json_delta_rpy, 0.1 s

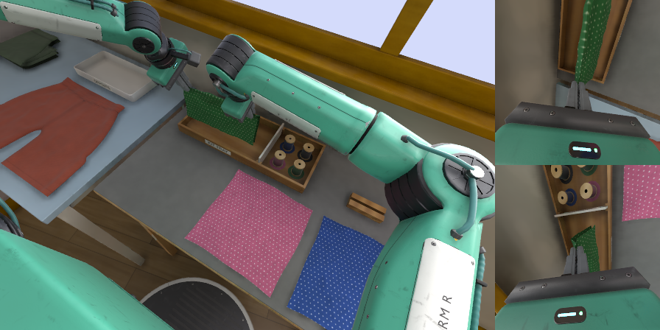R 614 120 182, 44 0 -90, -90 0 -44, 2. L 609 332 179, 42 0 -91, -91 1 -42, 2. Base. Camera 203 -83 609, 51 24 -83, 50 -86 6

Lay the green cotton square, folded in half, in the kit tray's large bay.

{"right": {"position": {"x": 16.7, "y": -3.9, "z": -0.8}, "rotation": {"roll": 0.0, "pitch": -2.3, "yaw": 0.0}, "grip": 0.00}, "left": {"position": {"x": 16.6, "y": -3.6, "z": -1.2}, "rotation": {"roll": 0.1, "pitch": -2.1, "yaw": 0.3}, "grip": 0.00}}
